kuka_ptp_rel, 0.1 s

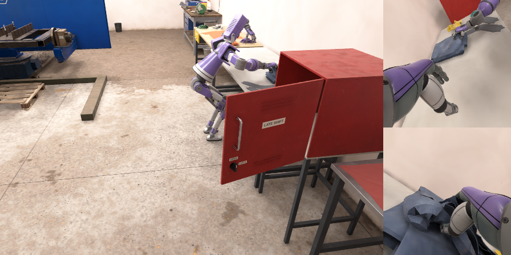R joints 94 94 -73 135 -6 -40 96, 537 -314 888, 65 3 -76, 76 2 65, 27, tips 15 29 123, 21 71 125, 4 70 125, -13 68 122. L joints 143 68 -64 111 118 -88 -7, 429 211 1064, 1 1 -100, -50 86 0, 62, tips 15 -8 125, 21 -85 125, 4 -86 125, -12 -86 122. Torso joints 264. Base. Camera -667 -2786 1742, 13 86 -50, 99 -15 0

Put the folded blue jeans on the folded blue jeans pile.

R: GRIP(27.5)
L: GRIP(62.6)
